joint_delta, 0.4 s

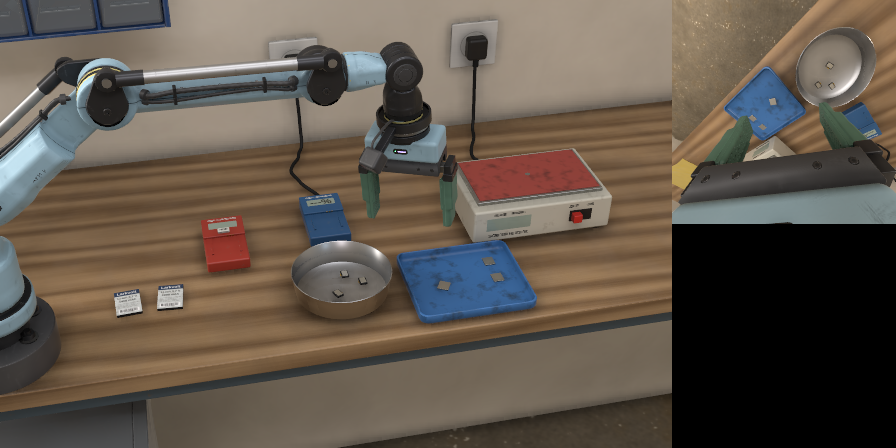R joints 0 51 91 0 85 -60, 564 3 149, 9 0 -100, -86 50 -8, 94. Camera 267 -1036 883, 15 80 -57, 98 -20 -2

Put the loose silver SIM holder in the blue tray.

done
